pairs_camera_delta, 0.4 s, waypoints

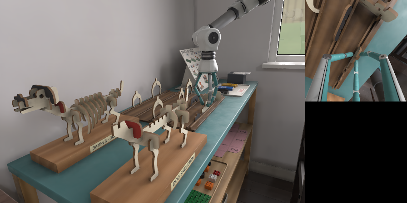R 252 8 947, 5 96 29, 85 11 -51, 23, tips 0 -18 199, 16 9 200, -16 9 199. Base. Camera 342, -5 -96 -29

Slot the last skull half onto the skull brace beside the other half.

position x=+0 y=+3 z=+2 rotation rx=+0.0 ry=+0.0 rz=+0.1 grip=-4 thumb thumb_x=+0 thumb_y=+7 thumb_z=-1 index index_x=-3 index_y=-2 index_z=+0 middle middle_x=+3 middle_y=-2 middle_z=+0 | base forward=+0 left=+0 turn_left=+0.0
